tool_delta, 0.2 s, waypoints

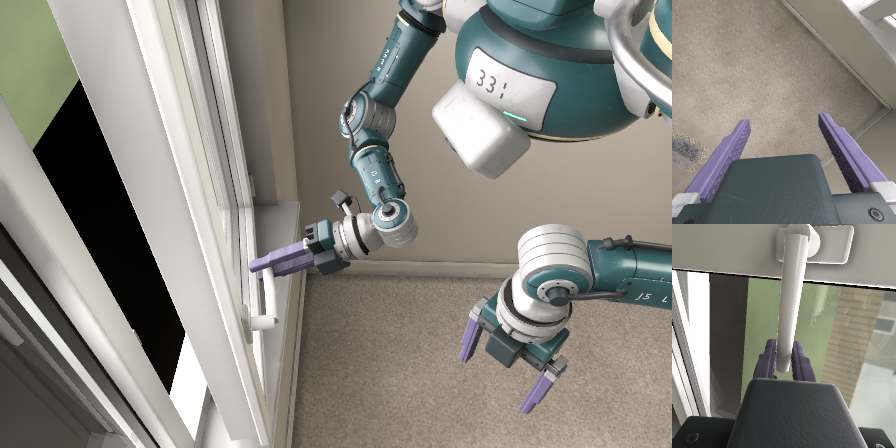R -121 665 505, -91 40 -8, -40 -92 -3, 17. L 198 604 293, 0 100 0, -69 0 73, 80. Camera 1974, 0 74 67, 100 0 0

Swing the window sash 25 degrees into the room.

R486474435499514494483 L501500500500500500500
